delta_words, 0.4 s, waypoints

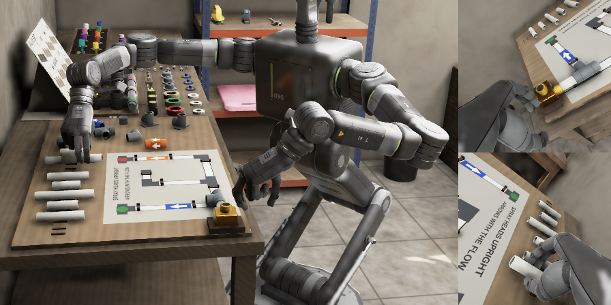R -364 651 1523, 0 100 1, 0 1 -100, 17, tips 15 30 124, 24 62 125, 7 63 125, -10 42 56, -22 41 51. L 78 627 1233, -1 100 7, 98 0 18, 44, tips 15 -17 124, 23 -77 126, 7 -76 125, -10 -40 66, -21 -39 60. Base. Camera 1571, 1 38 92, 100 -2 0

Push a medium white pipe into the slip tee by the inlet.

R right 78 up 4 near 20 cw 18 tipleft 1 close 17t504530488i498485494m498485493r500501500l500500501 L right 0 close 1t500499500i500500499m500500500r500500500l501501500 B500500500
